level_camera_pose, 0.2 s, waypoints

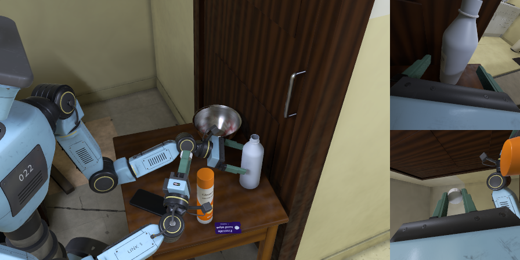R -30 840 805, 20 -31 93, 7 95 30, 32. L 156 1030 983, 94 34 -2, -2 0 -100, 110. Camera 1818, 0 67 74, 100 1 0
R493710451520469593507595530032 L539758496594534498498500400110

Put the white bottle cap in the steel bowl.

R493710451520469593506595530000 L530752495593536490489501401110
